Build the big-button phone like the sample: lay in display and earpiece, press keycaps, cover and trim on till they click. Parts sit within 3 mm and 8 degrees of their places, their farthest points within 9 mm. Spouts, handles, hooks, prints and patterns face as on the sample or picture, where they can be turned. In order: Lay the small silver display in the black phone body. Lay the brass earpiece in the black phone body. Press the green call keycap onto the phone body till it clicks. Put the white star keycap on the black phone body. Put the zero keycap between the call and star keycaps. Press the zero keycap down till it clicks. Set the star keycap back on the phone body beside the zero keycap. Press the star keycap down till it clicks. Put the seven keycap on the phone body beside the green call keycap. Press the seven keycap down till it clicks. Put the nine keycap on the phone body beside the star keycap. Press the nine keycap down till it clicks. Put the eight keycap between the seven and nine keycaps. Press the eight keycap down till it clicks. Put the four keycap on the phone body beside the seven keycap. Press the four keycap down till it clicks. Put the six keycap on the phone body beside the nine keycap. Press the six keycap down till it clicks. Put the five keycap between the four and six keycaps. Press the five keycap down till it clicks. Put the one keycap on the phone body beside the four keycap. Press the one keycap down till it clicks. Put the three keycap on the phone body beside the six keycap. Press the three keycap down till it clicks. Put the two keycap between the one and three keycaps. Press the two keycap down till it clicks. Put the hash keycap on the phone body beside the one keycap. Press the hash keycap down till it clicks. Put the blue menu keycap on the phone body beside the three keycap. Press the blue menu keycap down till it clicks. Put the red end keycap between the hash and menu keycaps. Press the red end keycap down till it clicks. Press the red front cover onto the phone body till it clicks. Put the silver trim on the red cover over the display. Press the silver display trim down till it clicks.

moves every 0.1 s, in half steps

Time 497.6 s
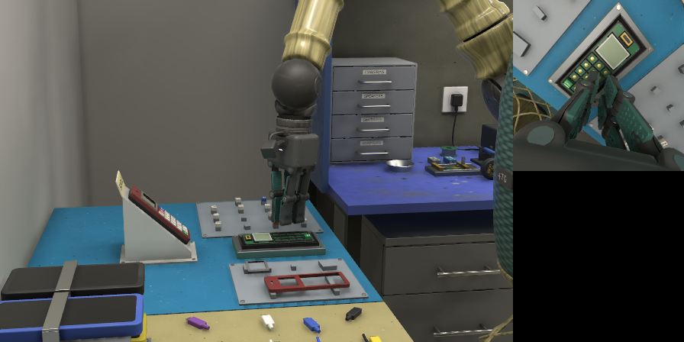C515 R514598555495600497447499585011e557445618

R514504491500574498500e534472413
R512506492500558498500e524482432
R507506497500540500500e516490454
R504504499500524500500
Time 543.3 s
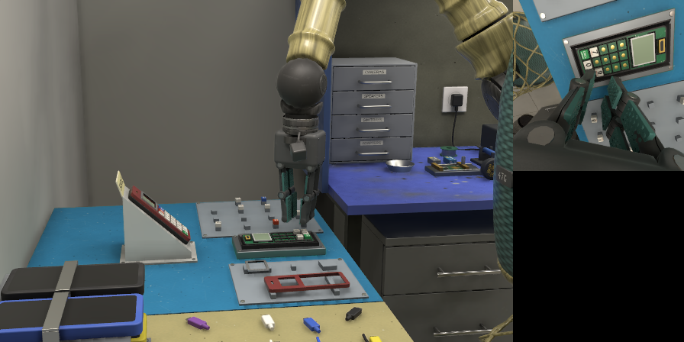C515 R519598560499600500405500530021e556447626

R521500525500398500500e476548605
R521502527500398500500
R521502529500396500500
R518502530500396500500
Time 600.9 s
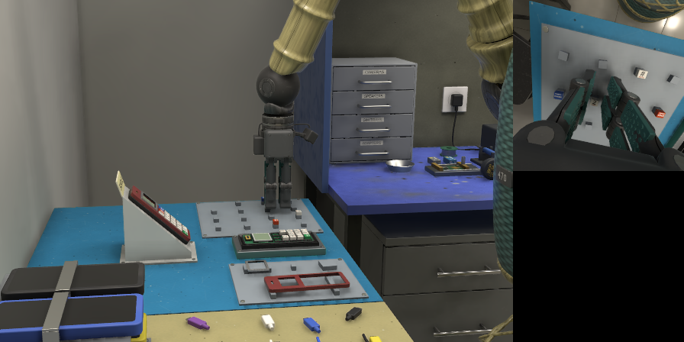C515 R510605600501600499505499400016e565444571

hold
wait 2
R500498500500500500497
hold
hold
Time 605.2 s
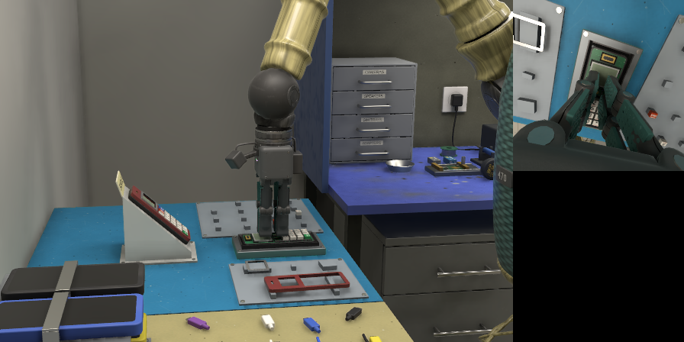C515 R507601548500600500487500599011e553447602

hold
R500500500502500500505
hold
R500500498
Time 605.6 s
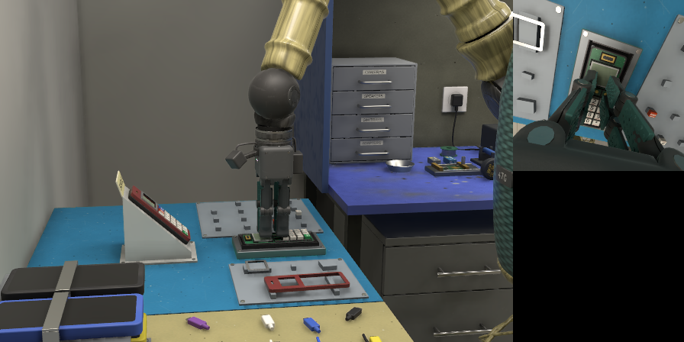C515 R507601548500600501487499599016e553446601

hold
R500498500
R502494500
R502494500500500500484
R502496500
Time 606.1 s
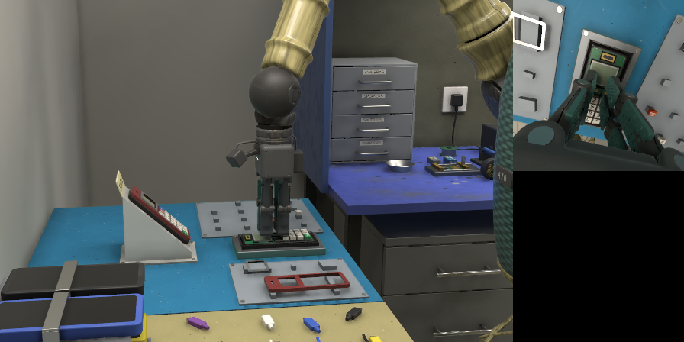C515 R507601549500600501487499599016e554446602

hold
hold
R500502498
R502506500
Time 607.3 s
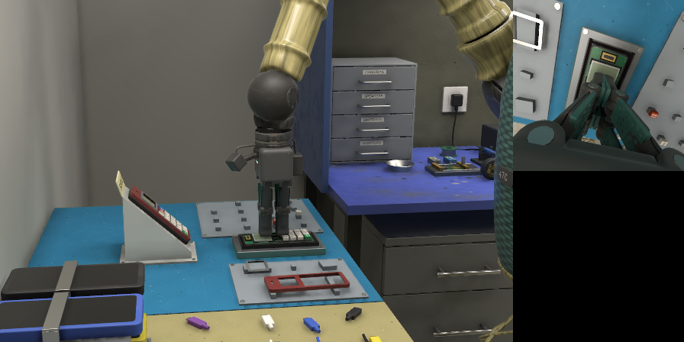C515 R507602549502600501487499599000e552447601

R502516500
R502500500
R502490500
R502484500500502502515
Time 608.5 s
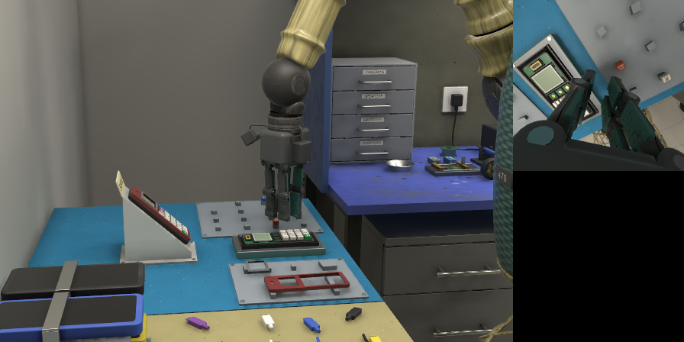C515 R513598565500600501573499568021e568437592

R524498550504606501500e538488445
R523500548502604500500
R524502544502604500500
R524500544502606498500
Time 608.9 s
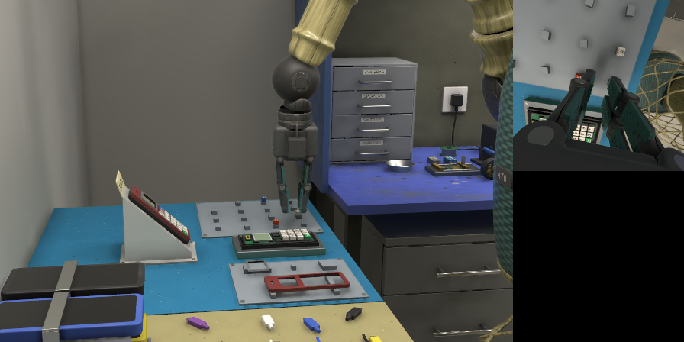C515 R518598576501600503600500494021e576435581

R526500540502606498500
R523500537502604498500e517506446
R521502535502600498500e510508451
R519506535502596498500e503512454
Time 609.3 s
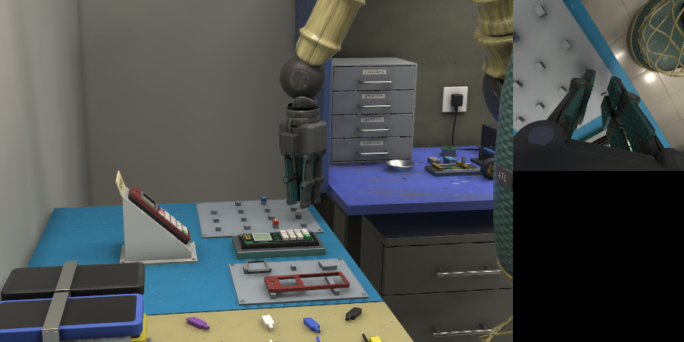C515 R523598584504600502565499424021e579436570

R515508528502580498500e496510479
R512508521500562498500e490504500
R508508512500542498500e490504500
R503508505500526500500e491506492
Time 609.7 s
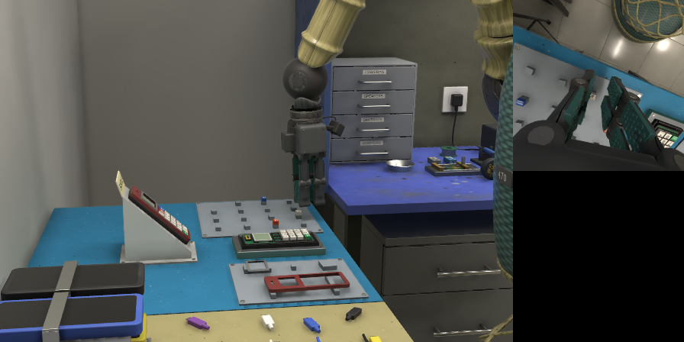C515 R526600589506600500521499402021e578437568

Re498506491
hold
R500500500
hold
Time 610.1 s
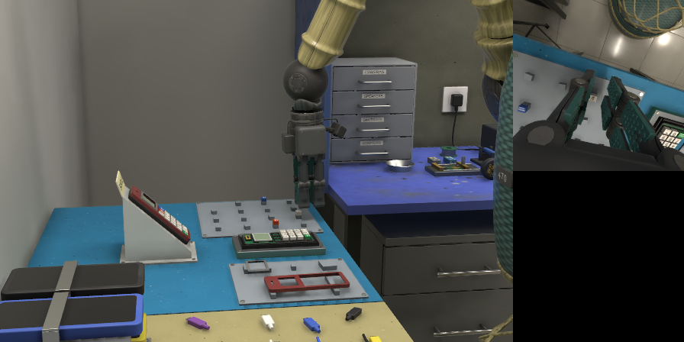C515 R526601589506600500516499401021e577438567

R500502500
R500510502500502500500
R499518504
R497518504
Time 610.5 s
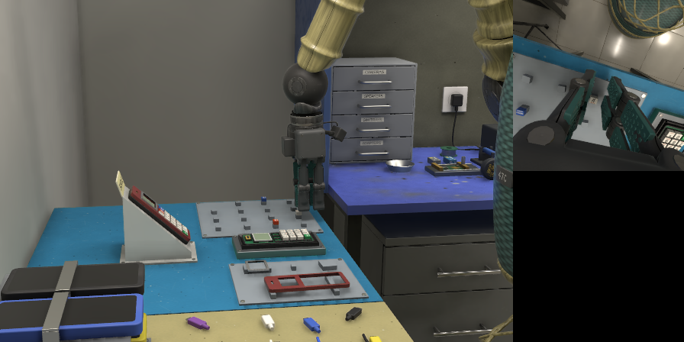C515 R526603590506600500515499401021e575439568

R500512502
hold
R500500498
R500500498500500500485
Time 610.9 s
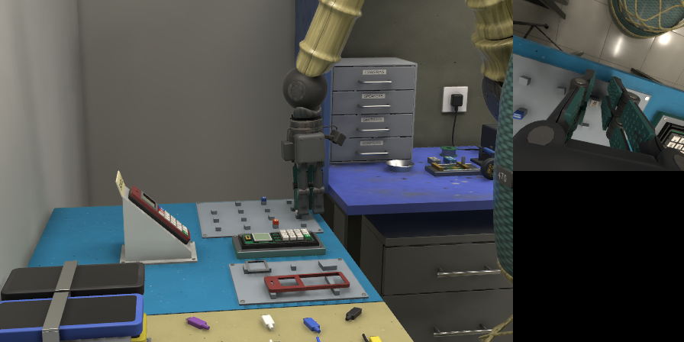C515 R526604590506600500515499401021e573440568

R500500500
hold
hold
hold
hold
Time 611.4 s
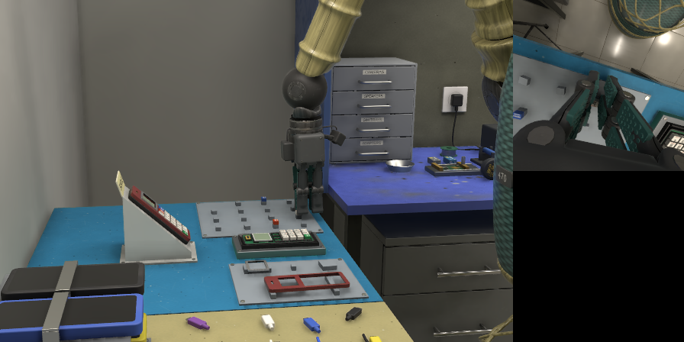C515 R526604590506600500515499401011e573440568

R500492498
R500484498500498500500e515492497
R497478493500484500500e520490500
R494476489500468500500e522488503
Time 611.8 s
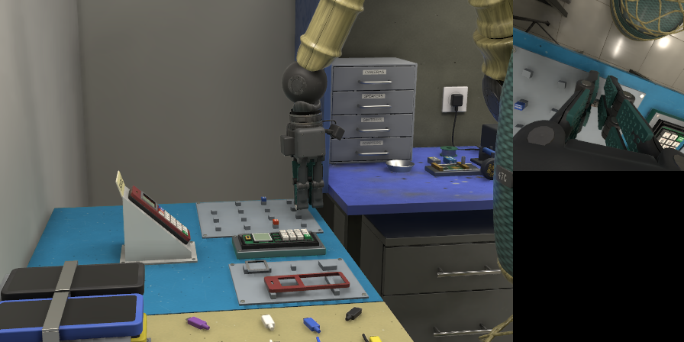C515 R525601589506600500523499403011e576438568

R487478475500450500500e519488506
R483484462500432500500e512490513
R480492459500414500500e501494523
R474496456500400500500e492494537
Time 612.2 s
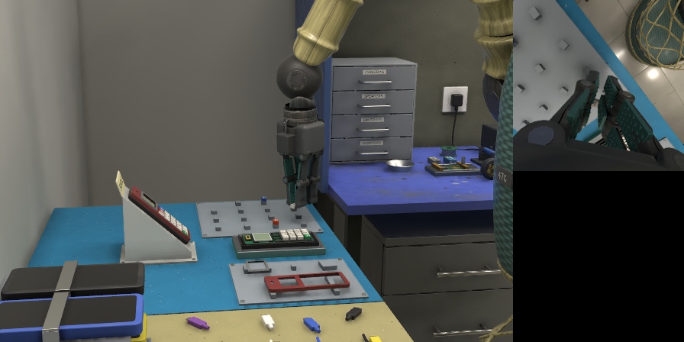C515 R521598581505600504572499431011e579436570

R472498455500394500500e483496541
R473498454500394500500e479498543
R473500452500394500500
R472500449498394500500
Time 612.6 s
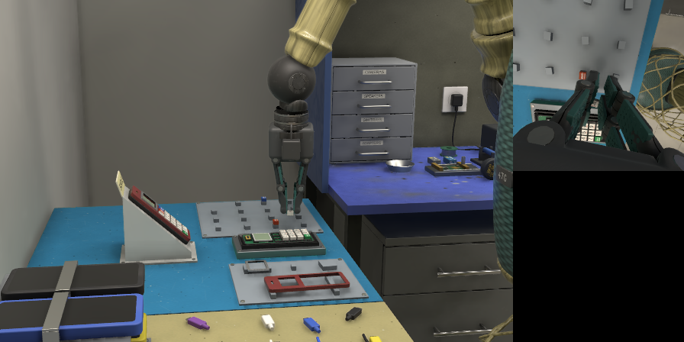C515 R515598571501600506600499506011e575436578

R473500445498394500500
R473500445498396500500e466510548
R475500442498394500500e460514553
R476500440498396500500e456518552
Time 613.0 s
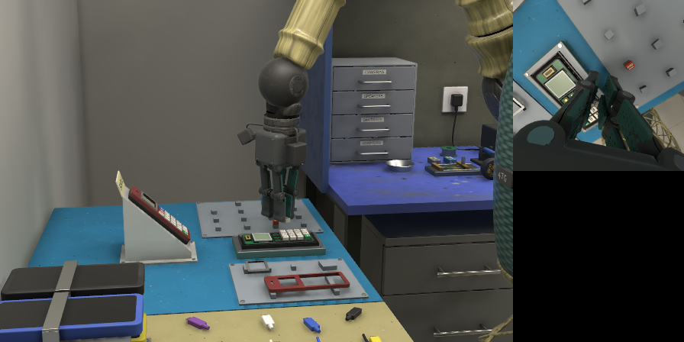C515 R509598559497600504564499576011e568438588

R480502441498400500500e453522549
R482504441498406502500e452526545
R484506450500420502500e455528538
R490506461500438500500e463524529
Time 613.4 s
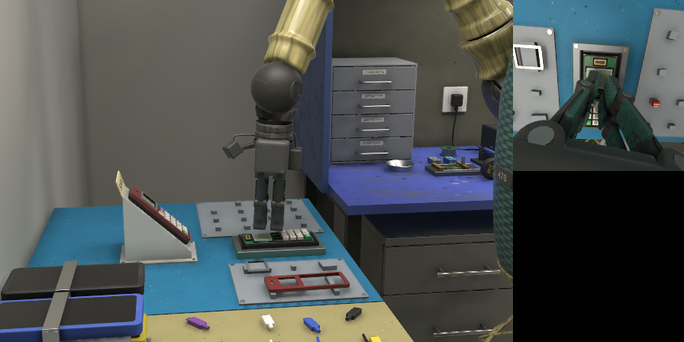C515 R505599547495600502504499600011e558444598

R495506474498458500500e474518519
R497506487498476500500e483512513
R499504496500488500500e491506506
hold
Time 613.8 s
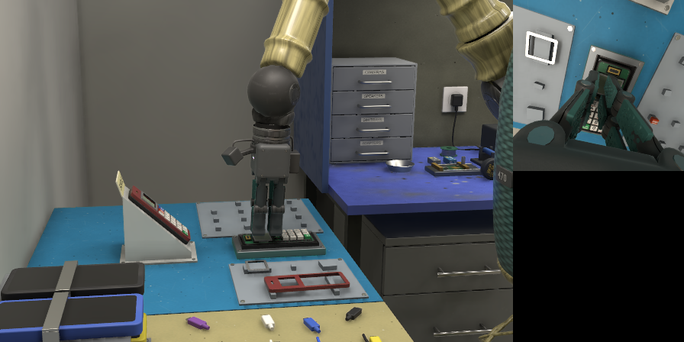C515 R504600544496600500486499599011e553447601

hold
hold
R502506500
R502512500
R500512498
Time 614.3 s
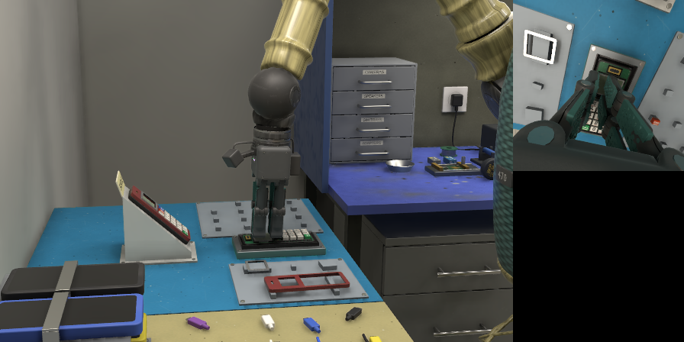C515 R504601545496600500487499599011e553447600

R500506498
R500502500
hold
hold
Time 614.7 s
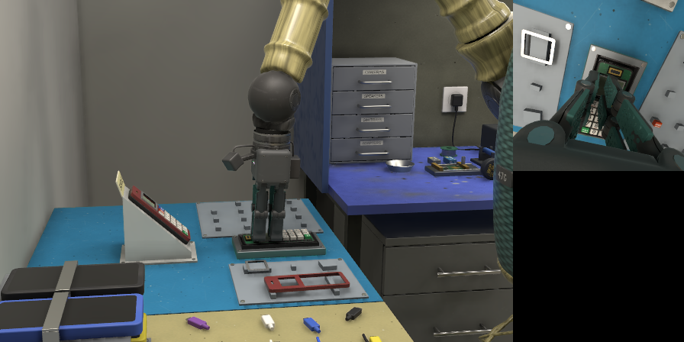C515 R504602544496600500487499599011e552447599

R500500500500500500510
R500500500500500500505
hold
hold
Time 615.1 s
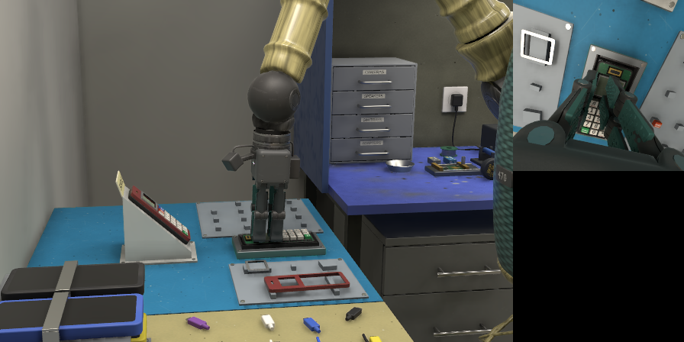C515 R504602544496600500487499599016e552447599

R500498498
R502494498501500496500
R504490501502500492500
R502492502502500492500
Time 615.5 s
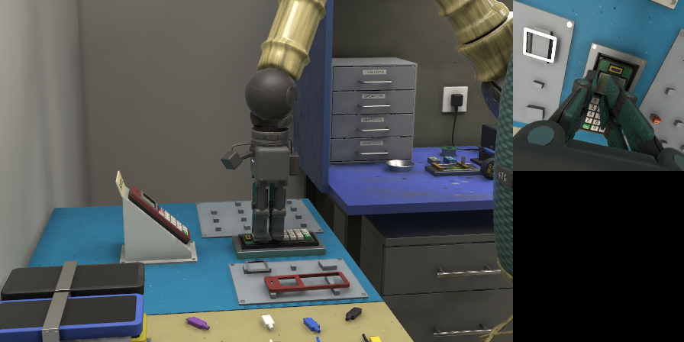C515 R504601544499600501487499599016e551448602

hold
R500500498500500500500
R500500498500500500484
hold
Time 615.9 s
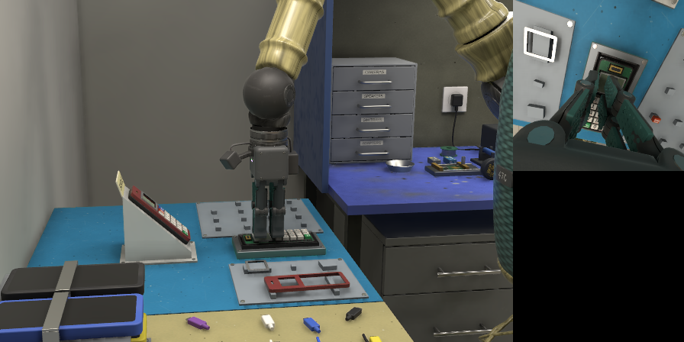C515 R504601544500600501487499599002e551448603

hold
hold
hold
R502504500
R502510500
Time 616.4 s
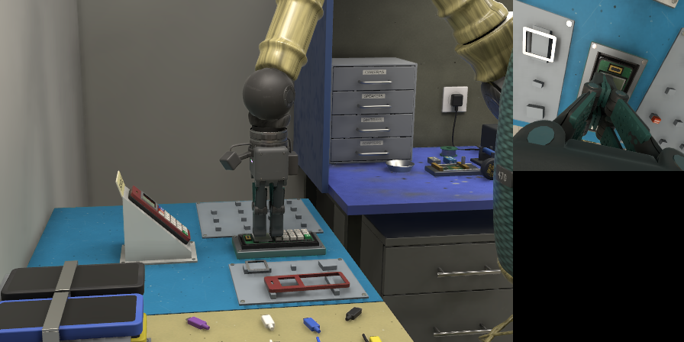C515 R505601545500600501487499599000e550449603

R502510500
R500512500
R500524500
R500534500
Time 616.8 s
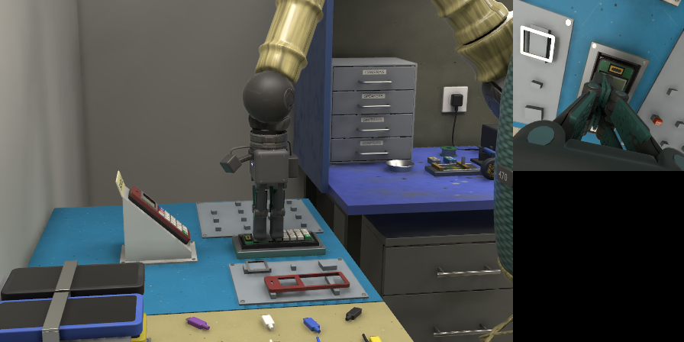C515 R505602544501600501487499599000e550449602

R500534500e486516487
Re491512486
hold
hold
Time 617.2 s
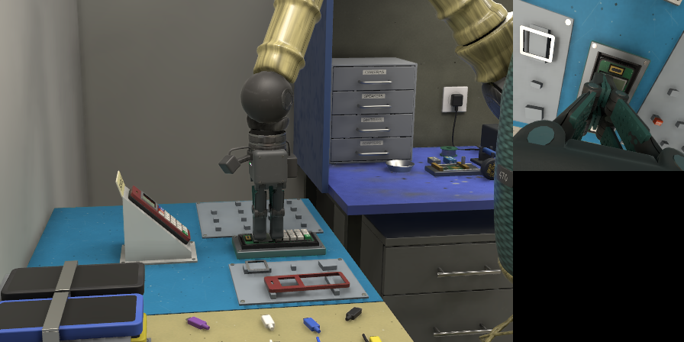C515 R504602544502600501487499599000e548450603

R502516500
R502500500499500504500
R502490500
R501484504500500502515
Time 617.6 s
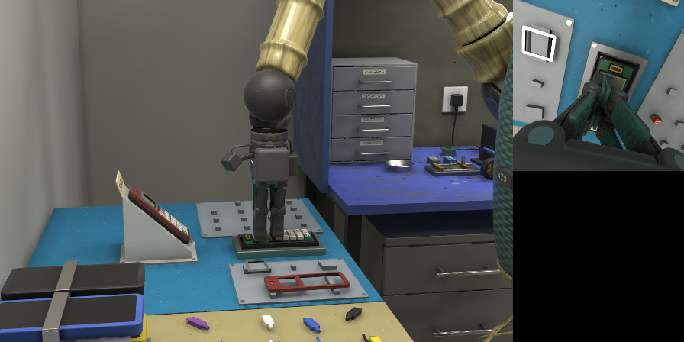C515 R505601545500600501486499599000e551449603

R497482526
R493486552500500502500e511490545
R493492574e512492560
R491496590e512494568
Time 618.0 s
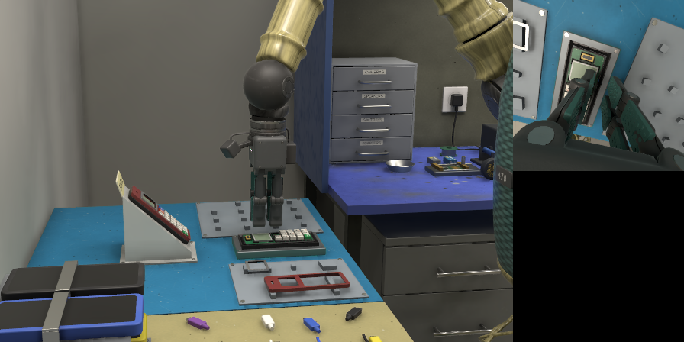C515 R503598558499600500487500599021e553447612

R490498598502498502500e514496572
R490500596e516498571
R490500596
R490500598500500502500
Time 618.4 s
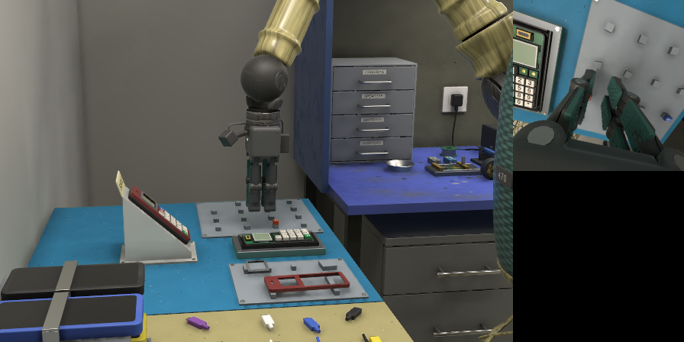C515 R501598579498600500486500599021e557447628

R490500598
R490500598502500502500e522504570
R490500596e525506568
R491500594502498502500e525508565
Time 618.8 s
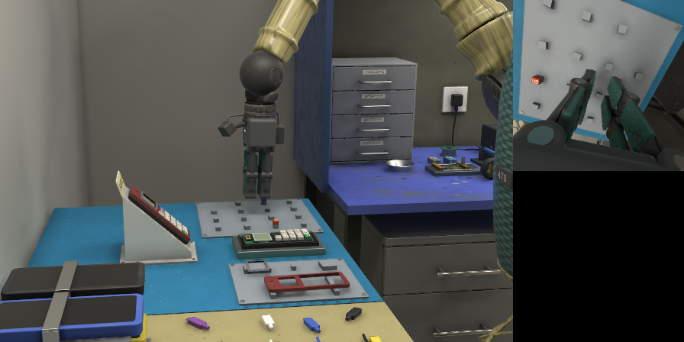C515 R500598601497600500485500599021e563448645

R491504582e520508553
R493506562502500502500e513508537
R494510538
R496510518
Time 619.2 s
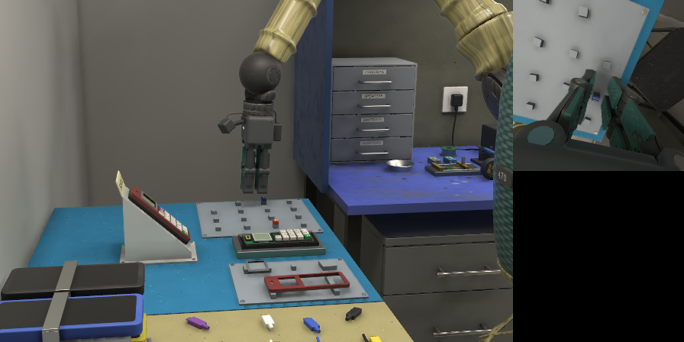C515 R498600613495600499485500599021e566450655

R499506506
hold
hold
hold
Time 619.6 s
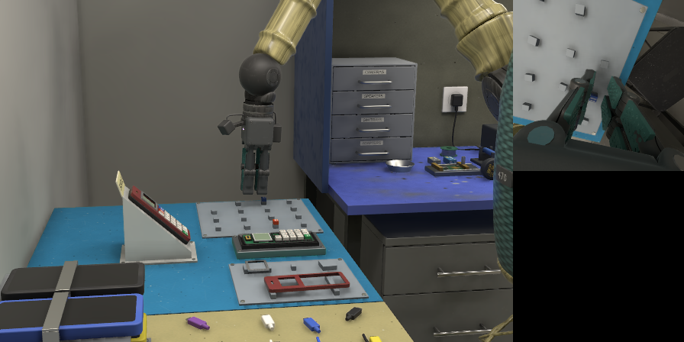C515 R498601613495600500485499599021e566450655

R500500500
R500506500
R502514498
R503518496500502502500
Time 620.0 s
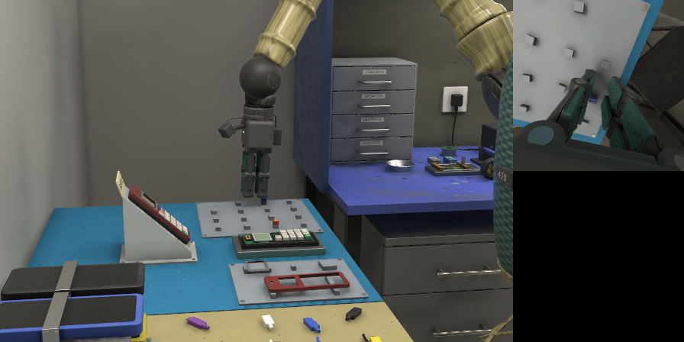C515 R499603613495600500485499599021e564450654

R503514496
R502508498500500500500
hold
hold
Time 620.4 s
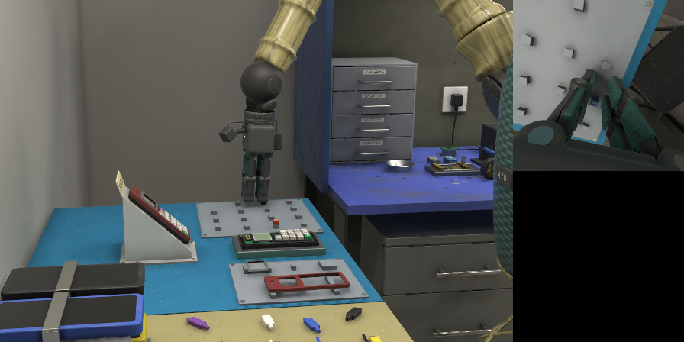C515 R499604613495600500485499599021e563451652

R500500500500500500485
hold
hold
hold
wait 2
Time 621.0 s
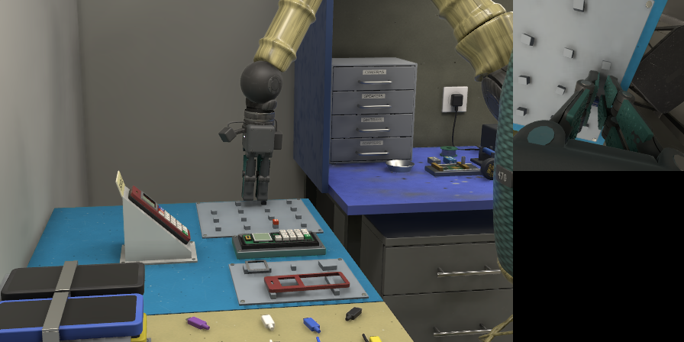C515 R499604613495600500485499599011e563451653

R500492498
R501482496
R502474482
R503470464
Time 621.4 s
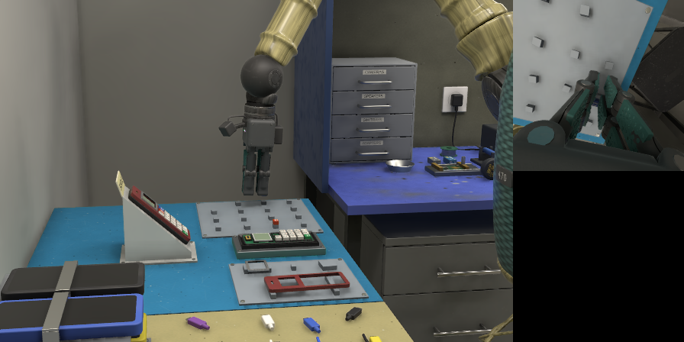C515 R499600610495600500485499599011e565449652

R505476438e499486463
R507488418e487488446
R509496410e478490436
R509498410e478492436
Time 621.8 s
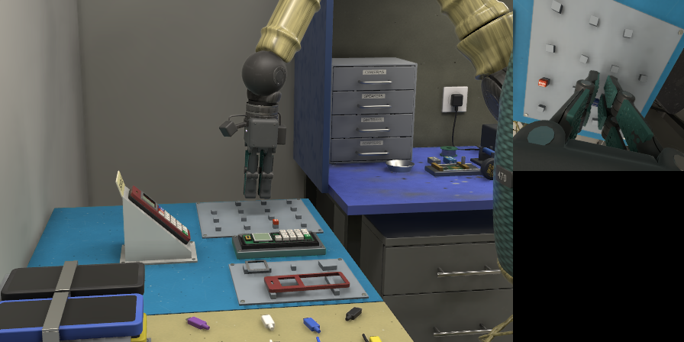C515 R500598593495600501485499599011e563446641

R508498412498502500500e480494437
R508500412e481496435
R509500410e483498435
R509500410e485500436
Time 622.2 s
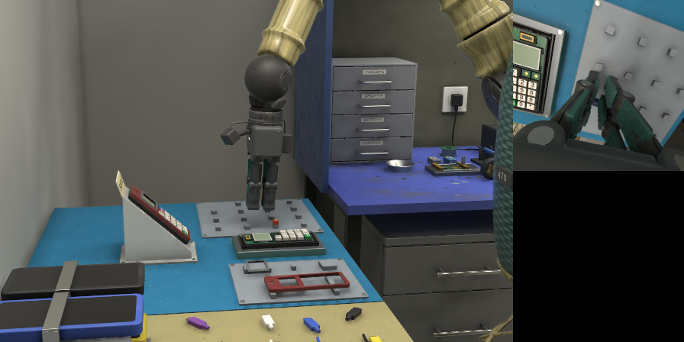C515 R502598573495600501486499599011e559445625

R509500410e485502436
R508502414e486504438
R507504426e489504447
R506506442e489506457
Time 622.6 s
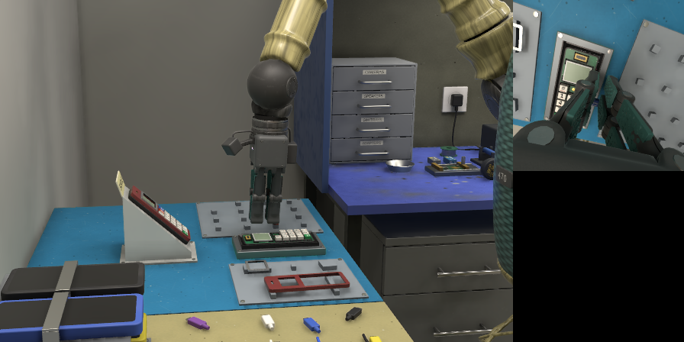C515 R503598555495600500486499599011e556445611

R503506464e490506471
R502508482e493506484
Re495504495
R500502498
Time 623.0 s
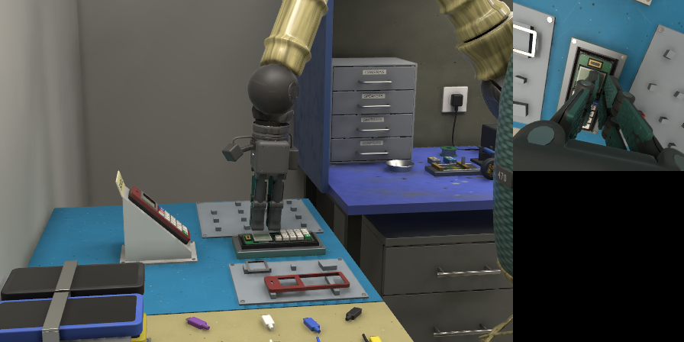C515 R503600552495600500486499599011e554446606

hold
R500500500
hold
R500504500
R500510500
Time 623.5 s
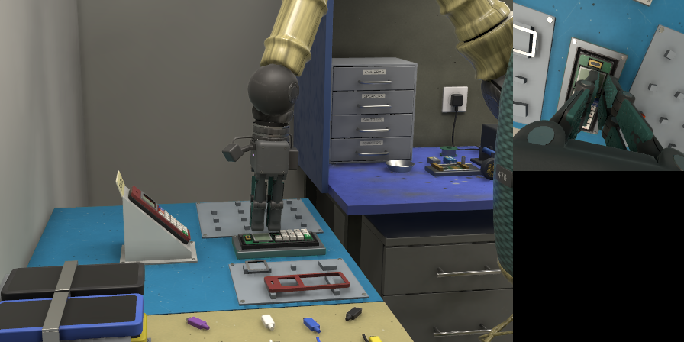C515 R503600552495600500486499599011e554446606

R500510500
R500508500
hold
hold
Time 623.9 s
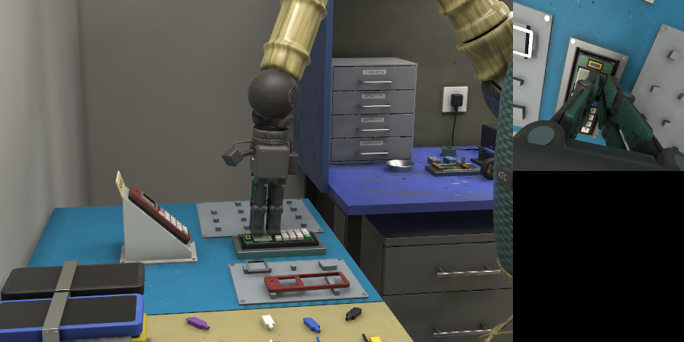C515 R503602552495600500486499599011e553447605

hold
R500500500500502500510
R500500500500502500505
hold
hold
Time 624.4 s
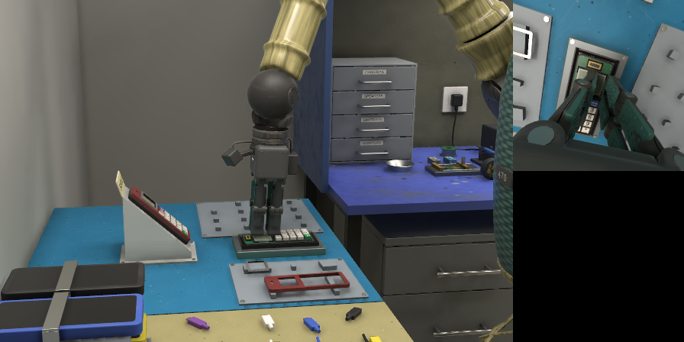C515 R503602552495600500487500599016e553447605

R502496500501500496500
R502492500502500492500
R500490500502500492484
hold
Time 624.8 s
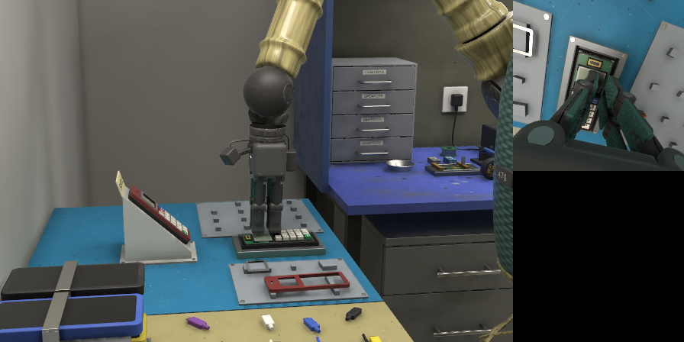C515 R503601552499600501487499599004e551448608

R500498498500500498500
hold
R500502500
R502508502
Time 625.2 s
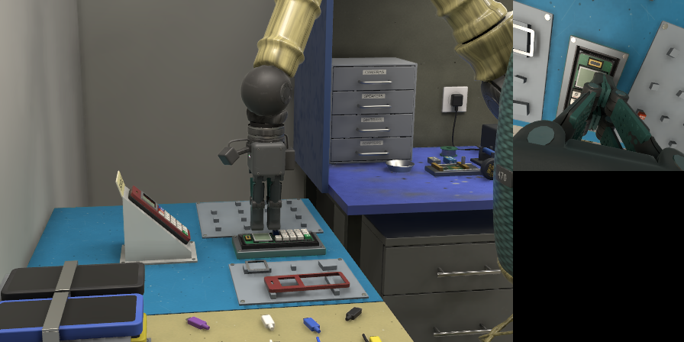C515 R503601552500600501487499599000e551448608

R502510500
R500510500
R500516500
R500530500
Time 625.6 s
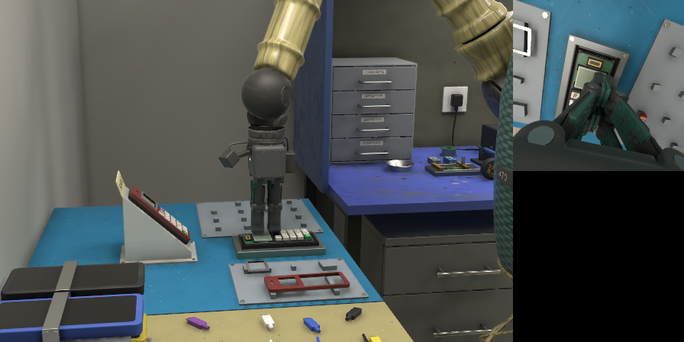C515 R504602552500600501487499599000e550449608

R500534500
R500534500
hold
hold
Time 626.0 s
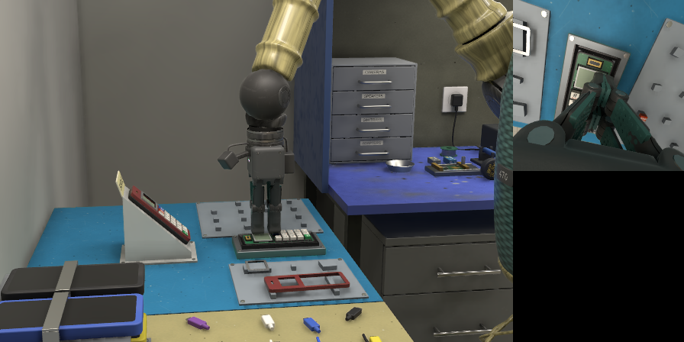C515 R504602552502600501487499599000e549450608

R500516500
R500500500e509496498
R500490500
R502484502500500502515
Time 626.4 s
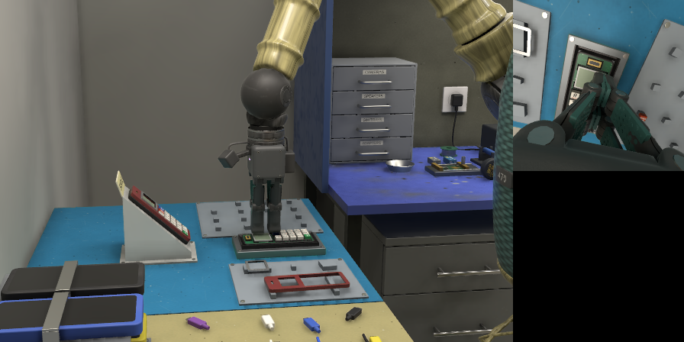C515 R503601552500600501487499599000e551449609

R501482523
R498486547
R496492569
R495498581e513498564
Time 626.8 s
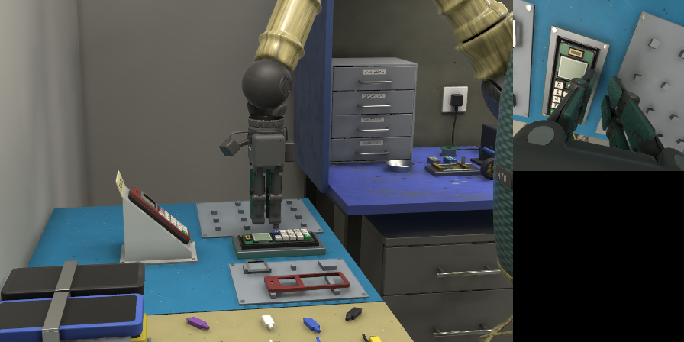C515 R503599561500600500487500599021e554447617

R499504573e509502557
R498508559e504502540
R499512535502498500500e501502516
R501512516e498504502
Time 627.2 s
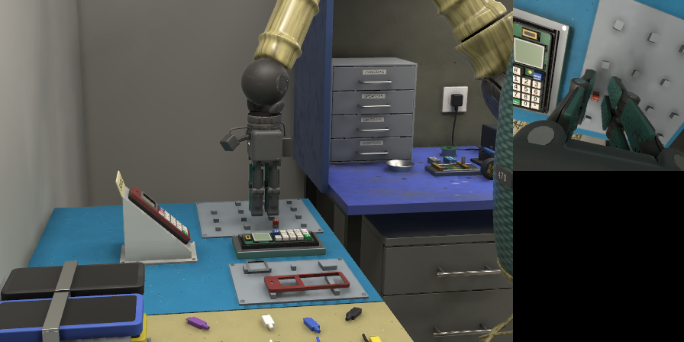C515 R503600574500600500486500599021e555447626

Re496502497
R500502500
hold
hold
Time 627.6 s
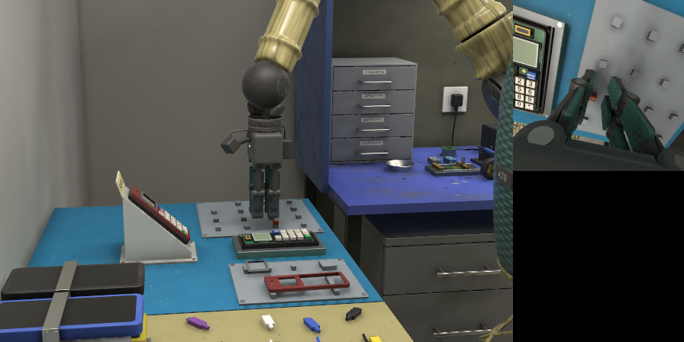C515 R503601575500600501486499599021e555448626

R503510496
R505518495500502500500
R503516496
R500510498
